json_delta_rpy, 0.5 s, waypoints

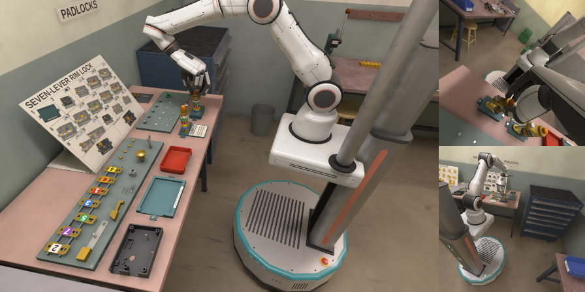R 577 -5 946, -2 1 -100, -97 -23 2, 19, tips 22 46 177, 33 85 178, 8 87 178, -14 58 81, -31 59 74. Base. Camera 148 850 1443, 26 -72 -65, -93 -36 3

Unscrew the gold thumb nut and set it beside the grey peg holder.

{"arm": {"position": {"x": -1.9, "y": 1.4, "z": 0.0}, "rotation": {"roll": -0.9, "pitch": 0.5, "yaw": 59.6}, "grip": 0.03, "thumb": {"thumb_x": -0.4, "thumb_y": 10.1, "thumb_z": -2.6}, "index": {"index_x": -1.0, "index_y": -5.1, "index_z": -2.1}, "middle": {"middle_x": 0.7, "middle_y": -4.9, "middle_z": -1.9}, "ring": {"ring_x": -0.6, "ring_y": 2.2, "ring_z": -1.7}, "little": {"little_x": 0.4, "little_y": 0.1, "little_z": -1.0}}}
